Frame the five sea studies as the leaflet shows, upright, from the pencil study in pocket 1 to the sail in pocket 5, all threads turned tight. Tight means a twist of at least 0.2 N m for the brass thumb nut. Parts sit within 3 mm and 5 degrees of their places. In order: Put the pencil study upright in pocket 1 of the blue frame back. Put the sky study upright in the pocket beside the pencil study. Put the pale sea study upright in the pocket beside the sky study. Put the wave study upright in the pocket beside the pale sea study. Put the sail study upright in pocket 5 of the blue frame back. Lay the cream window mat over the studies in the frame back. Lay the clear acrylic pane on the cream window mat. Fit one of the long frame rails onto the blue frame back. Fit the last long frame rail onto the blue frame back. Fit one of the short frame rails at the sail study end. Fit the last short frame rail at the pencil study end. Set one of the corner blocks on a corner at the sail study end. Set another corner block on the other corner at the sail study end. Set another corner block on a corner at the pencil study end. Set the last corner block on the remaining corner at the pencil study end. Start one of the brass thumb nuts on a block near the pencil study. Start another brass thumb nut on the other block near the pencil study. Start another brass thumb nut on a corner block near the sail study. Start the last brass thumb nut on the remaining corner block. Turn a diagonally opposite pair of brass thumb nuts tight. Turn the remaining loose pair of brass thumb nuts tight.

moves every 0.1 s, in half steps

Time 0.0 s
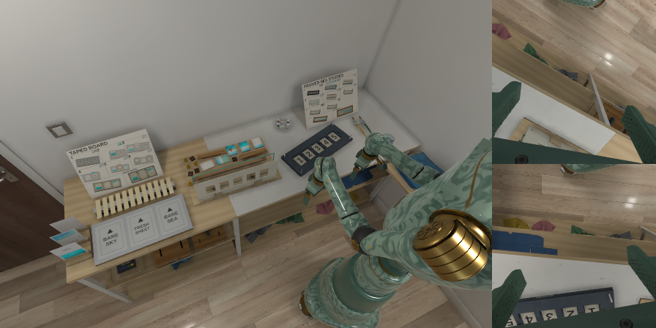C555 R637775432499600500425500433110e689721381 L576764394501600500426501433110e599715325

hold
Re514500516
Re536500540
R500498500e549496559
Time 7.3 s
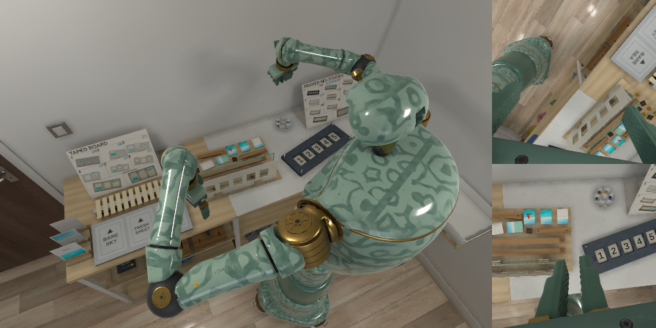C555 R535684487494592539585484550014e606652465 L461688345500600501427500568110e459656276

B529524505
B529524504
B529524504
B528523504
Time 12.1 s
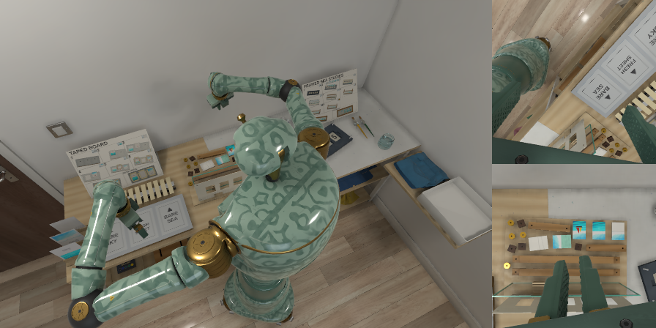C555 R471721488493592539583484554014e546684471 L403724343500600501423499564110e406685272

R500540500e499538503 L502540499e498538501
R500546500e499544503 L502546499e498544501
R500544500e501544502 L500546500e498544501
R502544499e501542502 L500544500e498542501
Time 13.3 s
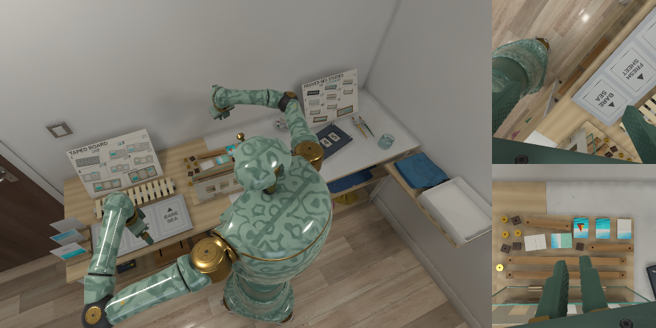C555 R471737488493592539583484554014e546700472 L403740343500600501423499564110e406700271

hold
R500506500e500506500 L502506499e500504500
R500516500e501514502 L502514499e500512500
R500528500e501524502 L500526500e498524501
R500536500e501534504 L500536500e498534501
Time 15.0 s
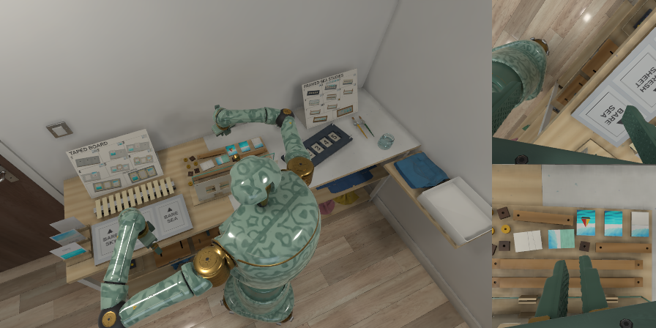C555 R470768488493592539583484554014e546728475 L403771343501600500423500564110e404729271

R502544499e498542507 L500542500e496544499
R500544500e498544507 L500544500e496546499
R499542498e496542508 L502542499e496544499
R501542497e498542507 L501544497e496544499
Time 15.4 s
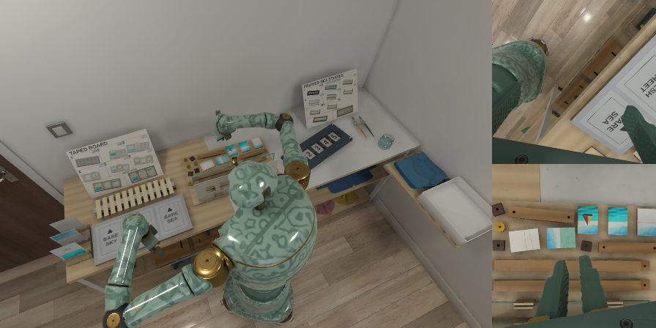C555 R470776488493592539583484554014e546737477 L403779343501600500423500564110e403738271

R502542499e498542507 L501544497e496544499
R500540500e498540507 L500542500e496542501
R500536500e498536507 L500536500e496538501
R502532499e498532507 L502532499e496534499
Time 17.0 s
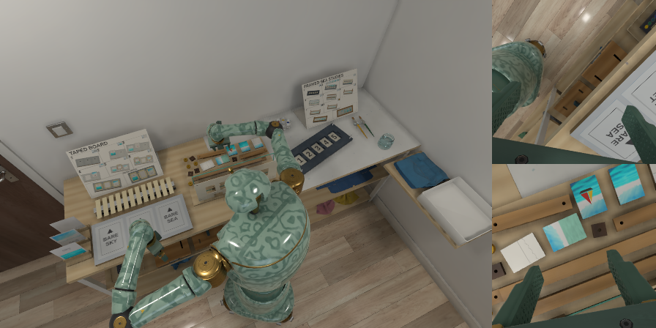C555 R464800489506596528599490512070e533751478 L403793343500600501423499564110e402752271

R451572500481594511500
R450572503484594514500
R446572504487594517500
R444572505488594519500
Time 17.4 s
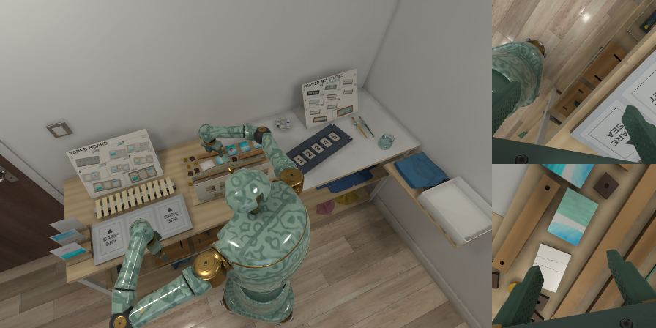C555 R453815489510599509585496448070e520757474 L403793343500600501423499564110e402752271

R446568504490590520500
R459558504493568517500
R473546503496544512500
R488526502498520507500
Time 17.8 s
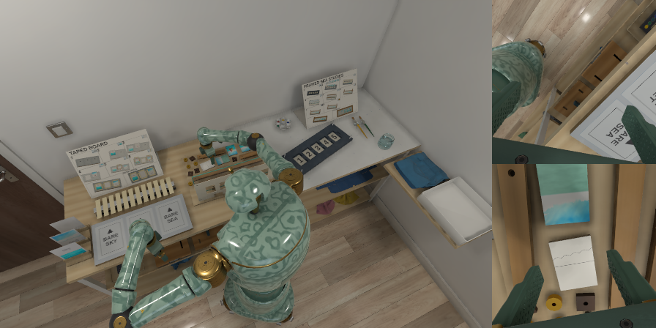C555 R444828490502600500549499413070e513763470 L403793343500600501423499564110e402752271

hold
hold
hold
hold
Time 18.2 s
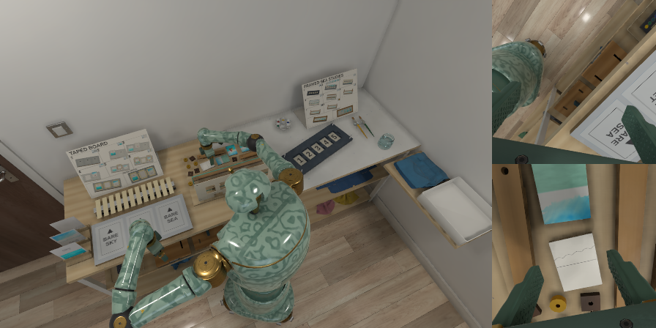C555 R444829490500600500547500412070e513764469 L403793343500600501423499564110e402752271

R487518494
R477536489
R476544487
R481540490
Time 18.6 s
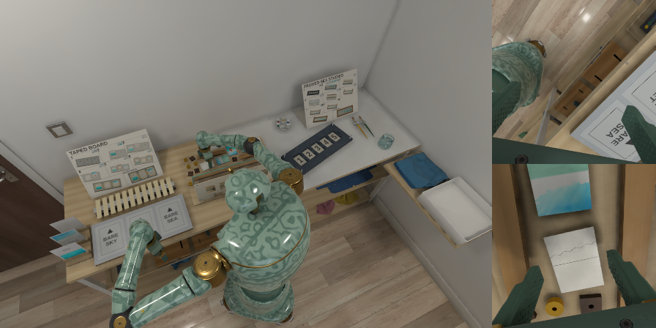C555 R440835489500600499547499412070e508767466 L403793343500600501423499564110e402752271

R489534493
R497528497
R500518500
hold
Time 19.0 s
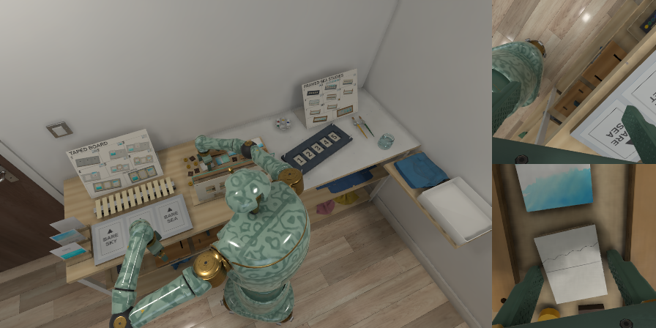C555 R439841488500600500547499412070e505770463 L403793343500600501423499564110e402752271

hold
R502498499500500500460
R502498499500500500460
R502498499500500500460
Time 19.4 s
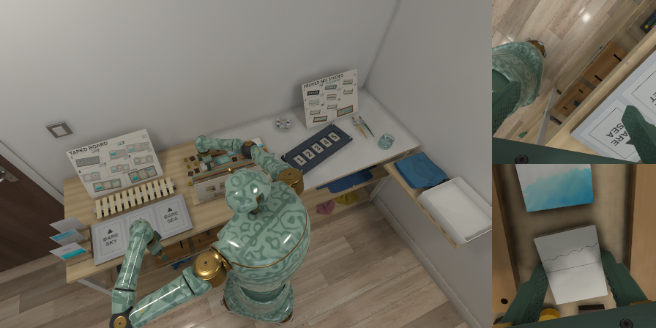C555 R439841488500600500547500412057e505770463 L403793343500600501423499564110e402752271

R500498500500500500490
R500498500500500500490
R499500498500500500490
hold
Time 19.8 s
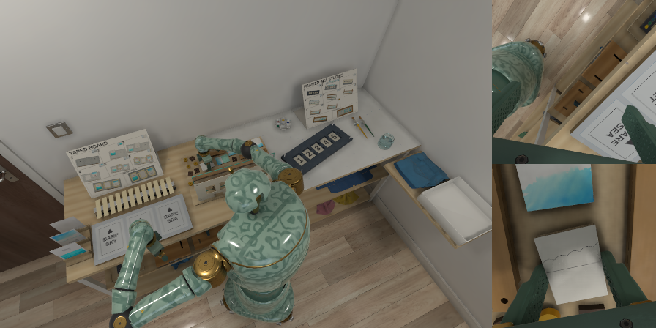C555 R439841488500600500547499412057e505770463 L403793343500600501423499564110e402752271

hold
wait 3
R507472502500498500500
R520446502500494500500
R554434504500482500500e574462554
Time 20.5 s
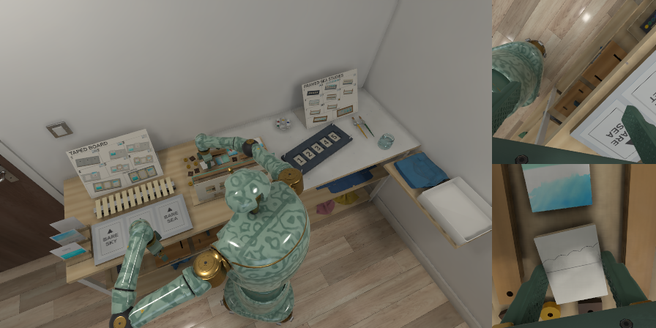C555 R439838488500600500548500412057e508768466 L403793343500600501423499564110e402752271

R593436505500470500500
R617438507498464501500
R621440506497462499500
R619442507497460497500
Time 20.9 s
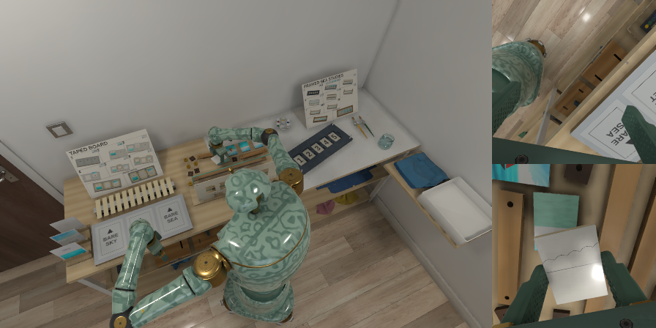C555 R458825489499600501565501424057e533761478 L403793343500600501423499564110e402752271

R622440508499460496500
R622440508499460498500
R622440508497462499500
R622440508497462499500
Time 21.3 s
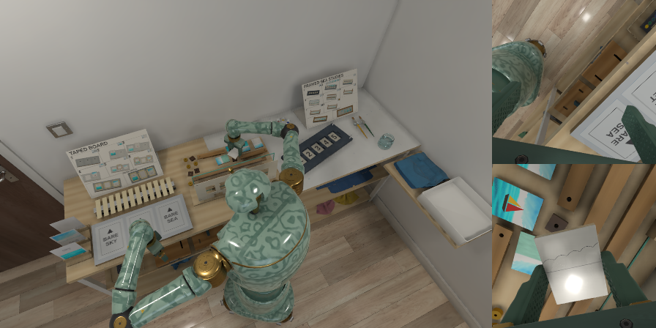C555 R486811491499600500586501449057e559755479 L403793343500600501423499564110e402752271

R619440507499462498500
R621442506499460498500
R622440508499460498500
R624442509499460498500
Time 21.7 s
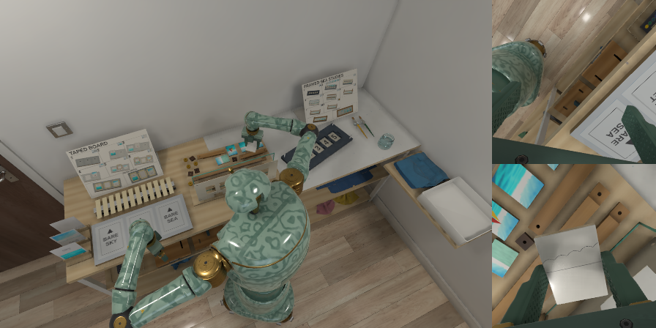C555 R511799493499600501597501474057e581751473 L403793343500600501423499564110e402752271

R626448508499460496500
R628464508499460498500
R630486507499460498500
R626520508499460498500
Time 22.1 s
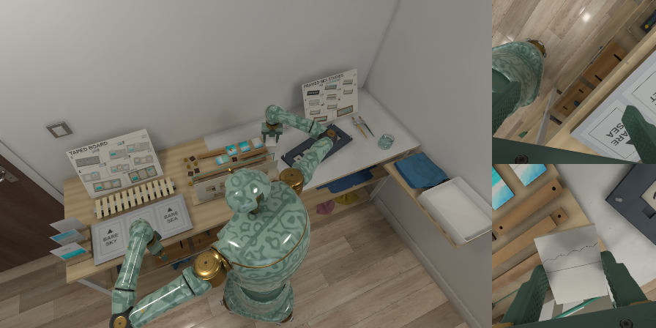C555 R537792495499600500600501503057e601748461 L403793343500600501423499564110e402752271

R620550509499460498500e569508431
R606572507499460498500
R595586505500462500500
R593592505500462500500
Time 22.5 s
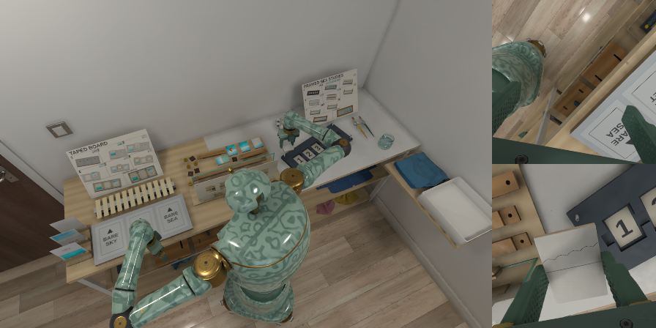C555 R560806496500600499595500531057e613750447 L403793343500600501423499564110e402752271

R593592505500462500500e533522450
R591592506502462499500e524528460
R582588505503464501500e517528469
R558574503502474499500e509522482
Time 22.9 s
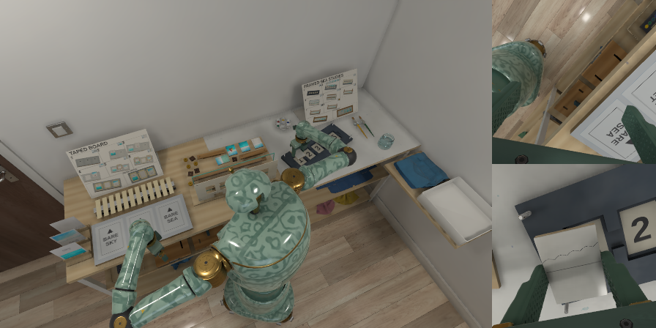C555 R578825497500600499583501556057e618755439 L403793343500600501423499564110e402752271

R530556502502484499500
R513530502
R504510501
hold
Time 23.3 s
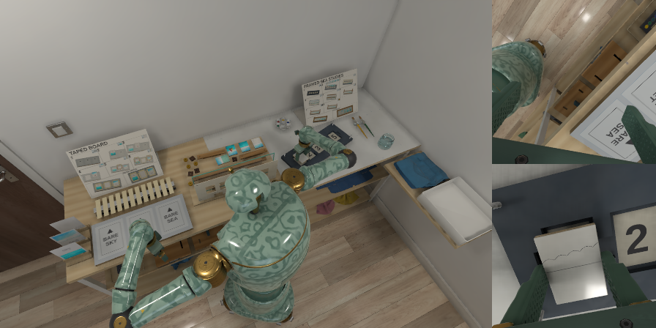C555 R583833498500600500579500561057e618757438 L403793343500600501423499564110e402752271

hold
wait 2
R500510500
R502520499502500499500
R502524499
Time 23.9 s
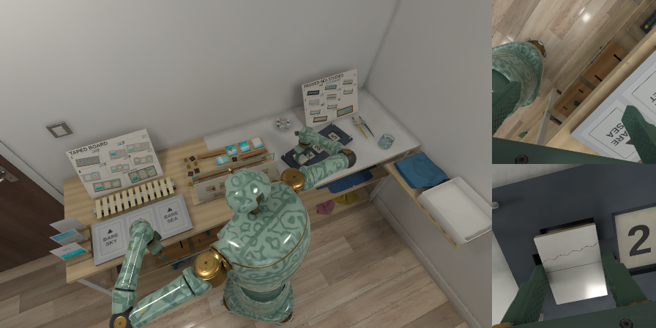C555 R583835498501600500579499561057e618757438 L403793343500600501423499564110e402752271

R500518500
R500510500
hold
hold
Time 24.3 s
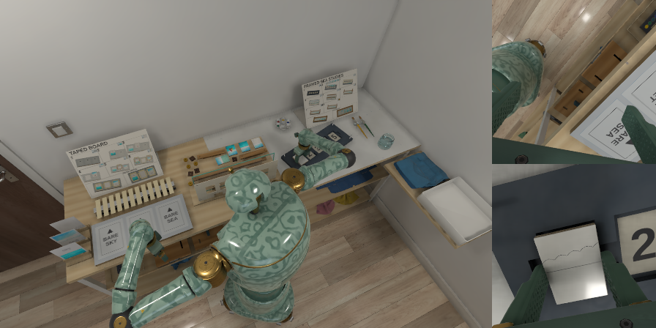C555 R583838498501600501579499561057e618757439 L403793343500600501423499564110e402752271

hold
R500502500499500498500
R499504503
R499504503
hold
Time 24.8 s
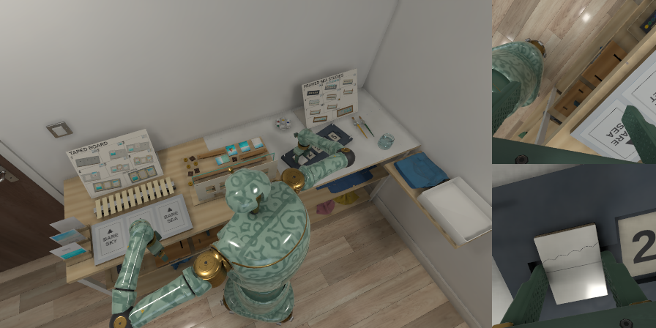C555 R583839498501600500579499561057e617757440 L403793343500600501423499564110e402752271

hold
hold
R502504499
R502508499
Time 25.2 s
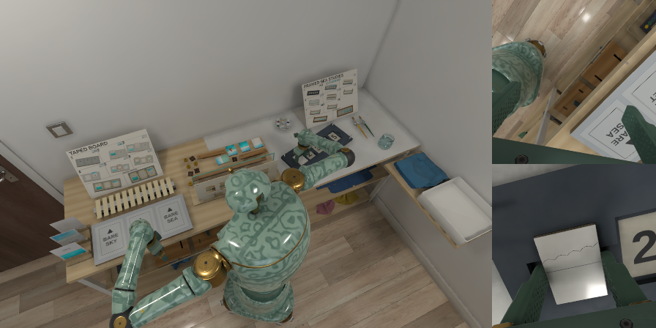C555 R583840498501600500579499561057e617757440 L403793343500600501423499564110e402752271

R502510499
R499510498
R499508498
hold
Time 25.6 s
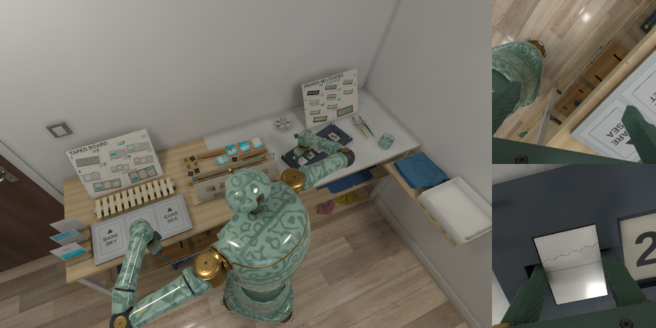C555 R583841498501600501579499561057e617757440 L403793343500600501423499564110e402752271

R500504500500498500500
hold
hold
R500502500502500499510
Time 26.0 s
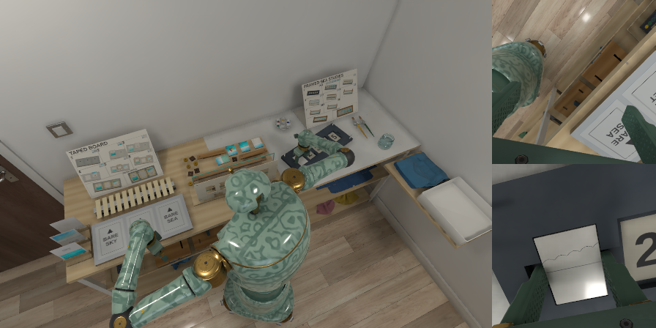C555 R583841498501600501579499562057e617757440 L403793343500600501423499564110e402752271

R500502500500500500507
hold
R502502499
R502502499501500497500
Re501504496
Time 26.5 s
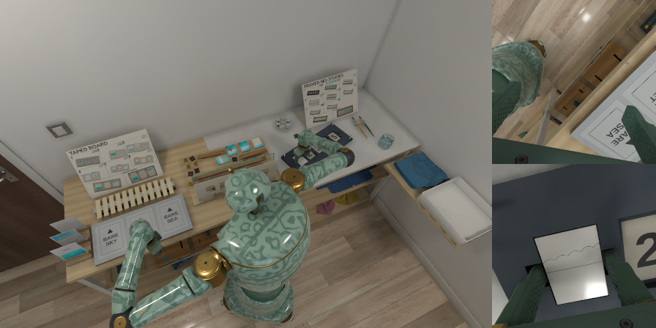C555 R583841498500600500579500562064e617757440 L403793343500600501423499564110e402752271

hold
hold
hold
R499478503500500500506
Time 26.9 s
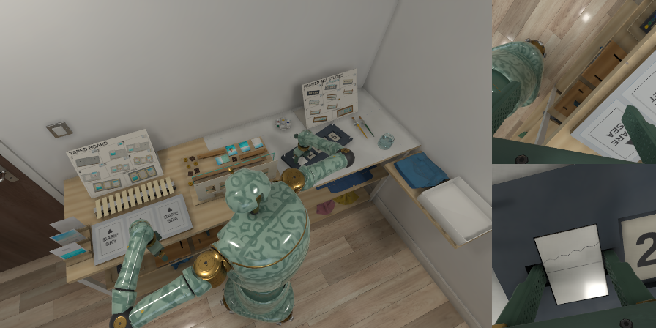C555 R583841498501600501579499562064e617758440 L403793343500600501423499564110e402752271

R489452506500502500500
R466430518500508500500
R444426533499510498500e479488537
R417450548499512498500
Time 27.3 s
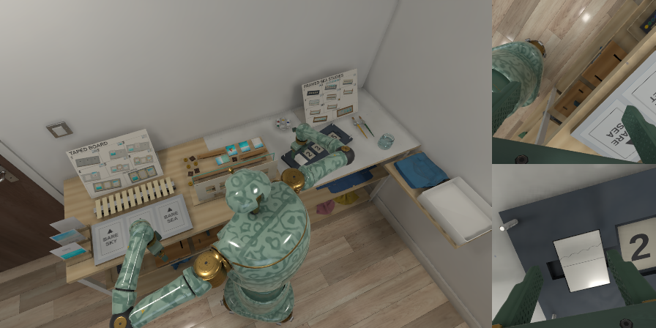C555 R578830501501600501581499559070e615755443 L403793343500600501423499564110e402752271

R400482559500514500500
R389498563500514500500
R389500563501514502500
R392500561501514502500
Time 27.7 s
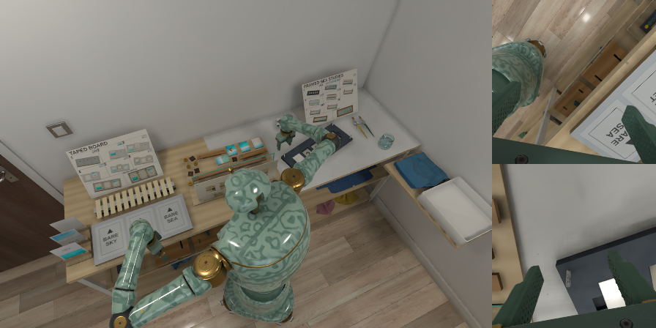C555 R555826514501600500587499550070e600752461 L403793343500600501423499564110e402752271

R391500564501514502500
R389502565500514500500e384490567
R391502564500514500500e381492553
R393498563503512501500e376498544 L500500500
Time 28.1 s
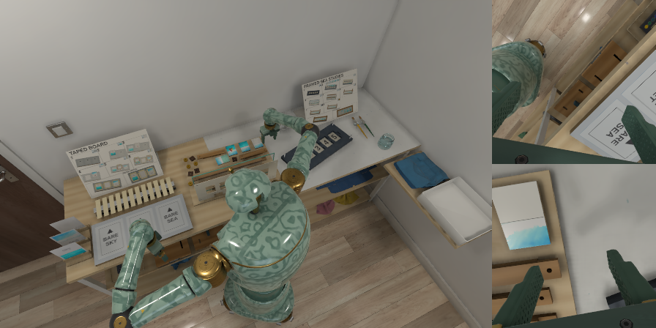C555 R535827526501600499591500542070e576750475 L403793343500600501423499564110e402752271

R403502556503512501500e381508529
R426508543503510501500e400514518
R453514529
R480510516503502501500
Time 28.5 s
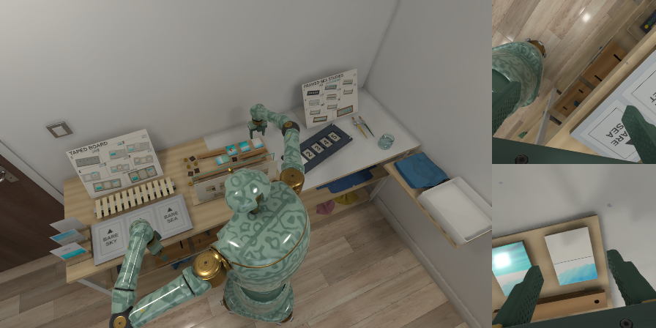C555 R515828537500600499594500534070e555753480 L403793343500600501423499564110e402752271

hold
hold
R502498499
R501502497
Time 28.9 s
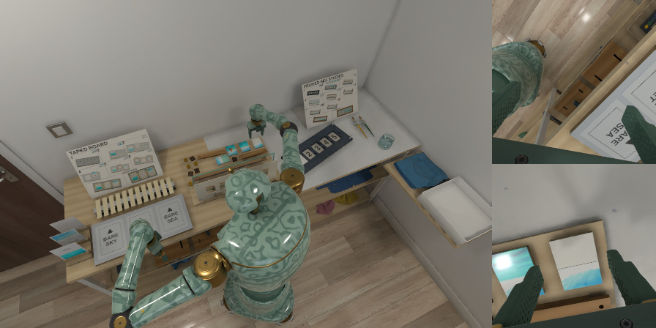C555 R515829537500600500594500534070e554754480 L403793343500600501423499564110e402752271

R506518487
R508534476
R510542475
R508540480
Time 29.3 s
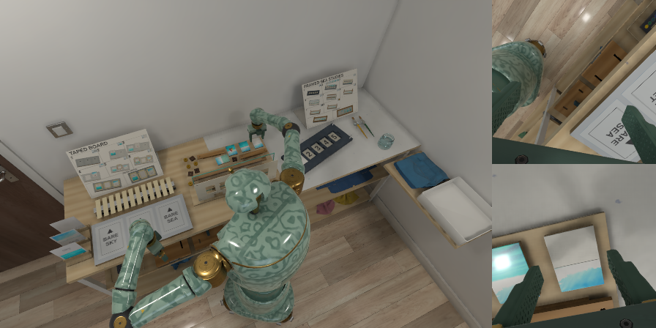C555 R516835534500600500594500534070e557755479 L403793343500600501423499564110e402752271

R504534488
R500528494
R502516499
hold
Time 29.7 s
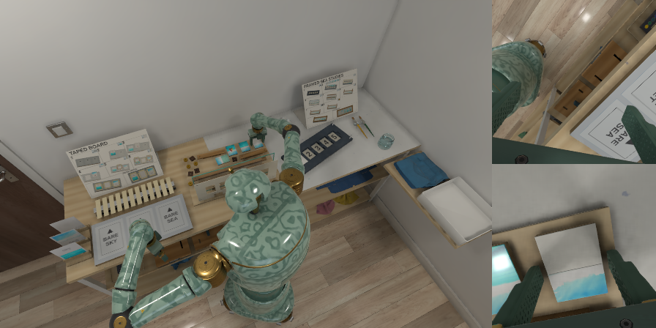C555 R516841532500600500594500534070e557758479 L403793343500600501423499564110e402752271

R500498500
R499498498500500500460
R499498498500500500460
R500500500500500500460
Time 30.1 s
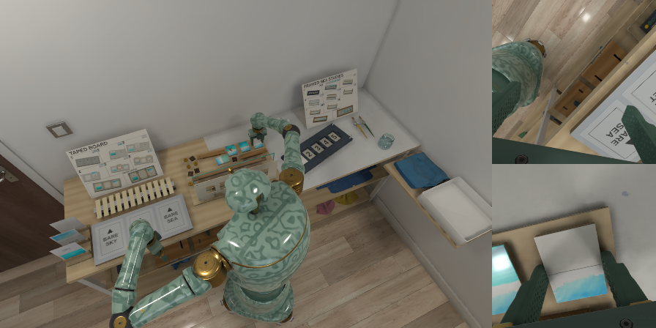C555 R516841532500600500594500534057e557758479 L403793343500600501423499564110e402752271

R502500499500500500490
R502500499500500500490
R500500500500500500490
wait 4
R502480499
R502460493500506500500
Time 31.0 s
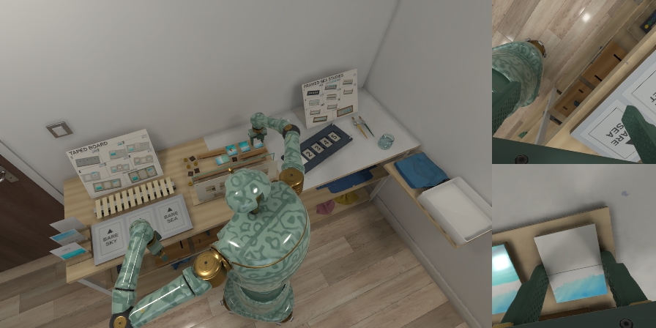C555 R516840532500600500594500534057e558757479 L403793343500600501423499564110e402752271

R504452469500524500500e539462497
R506460445500542500500
R507472440500544500500
R506486451497534499500
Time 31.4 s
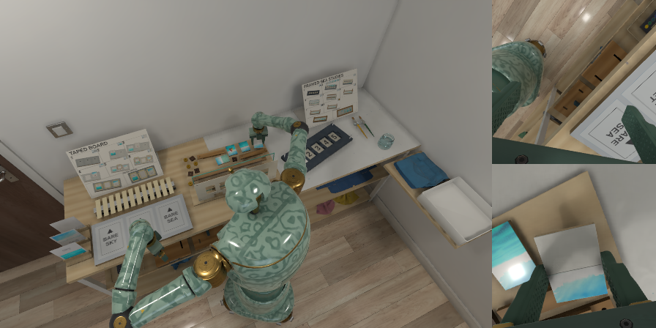C555 R517832525500600501599500514057e568750478 L403793343500600501423499564110e402752271

R503496471497518499500
hold
hold
R500498500
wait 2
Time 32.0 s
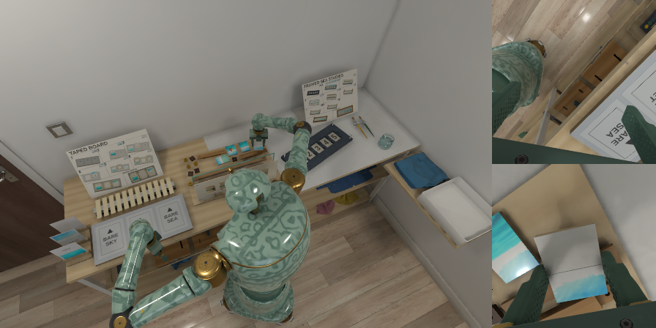C555 R518831520500600500600500503057e570750477 L403793343500600501423499564110e402752271

B500497500
B498490499
B496479499
B494469498
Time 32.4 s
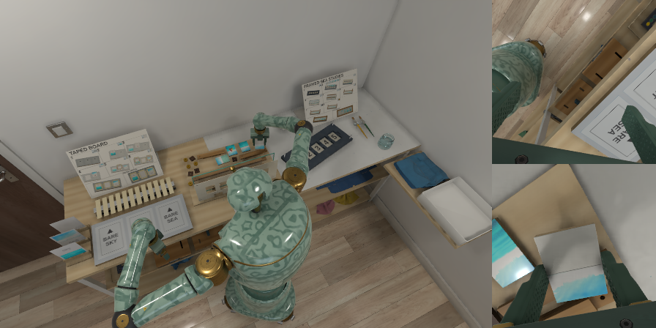C555 R521831522501600500600499503057e574750480 L406793345500600501424499564110e405752274

B492461498
B491457497
B491456497
B492458497
